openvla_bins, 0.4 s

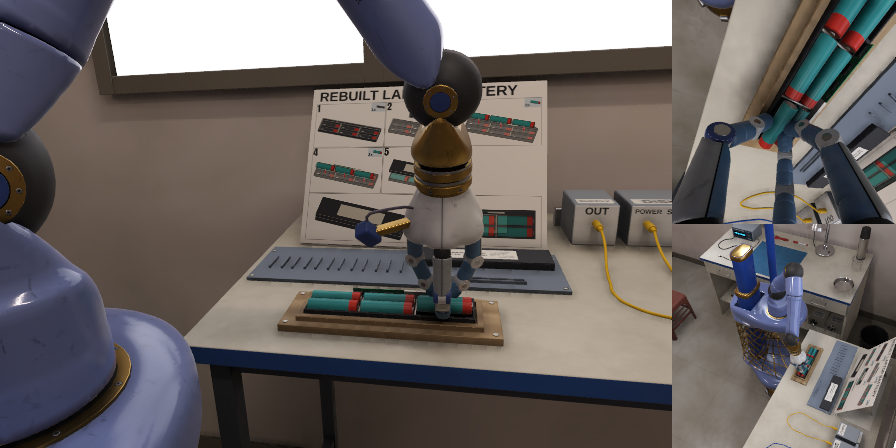R 130 85 618, 11 85 51, 20 -53 83, 9, tips 0 -23 147, 6 5 146, -6 5 146. Base. Camera 315, -5 -95 -31

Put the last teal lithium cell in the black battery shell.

128 128 128 128 128 128 153 128 93 132 168 152 136 87 152 135 128 128 128
